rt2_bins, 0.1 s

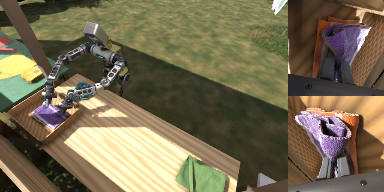R 732 -88 862, 66 30 -69, -72 1 -69, 7. L 733 87 862, 69 -9 -71, 72 -1 70, 8. Base. Camera 977 999 1936, -58 -31 -75, -53 85 6

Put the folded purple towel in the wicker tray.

0 126 128 128 128 132 128 243 125 128 127 128 131 128 241 128 128 128
